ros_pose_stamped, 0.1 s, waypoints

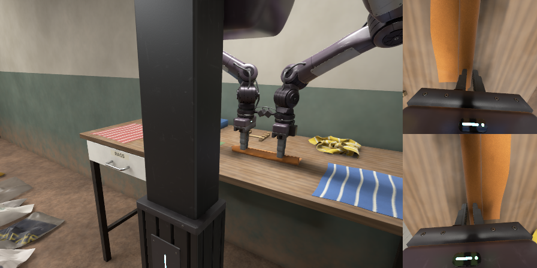R 385 -74 885, 0 0 -100, 100 0 0, 13. L 386 73 886, 1 0 -100, -100 0 -1, 14. Base. Camera -460 -284 1202, 80 53 -28, 56 -83 0
right_pose: {position: {x: 0.3853, y: -0.0741, z: 0.8853}, orientation: {x: 0.708, y: 0.706, z: 0.000, w: 0.002}}
right_gripper: {position: 0.0134}
left_pose: {position: {x: 0.3860, y: 0.0728, z: 0.8857}, orientation: {x: -0.707, y: 0.707, z: -0.001, w: 0.003}}
left_gripper: {position: 0.0137}
base: {forward: 0.0000, left: 0.0000, turn_left: 0.000}

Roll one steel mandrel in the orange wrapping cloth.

right_pose: {position: {x: 0.3844, y: -0.0742, z: 0.8840}, orientation: {x: 0.705, y: 0.709, z: 0.000, w: -0.002}}
right_gripper: {position: 0.0135}
left_pose: {position: {x: 0.3852, y: 0.0727, z: 0.8842}, orientation: {x: -0.705, y: 0.709, z: 0.001, w: 0.001}}
left_gripper: {position: 0.0138}
base: {forward: 0.0005, left: 0.0006, turn_left: 0.000}
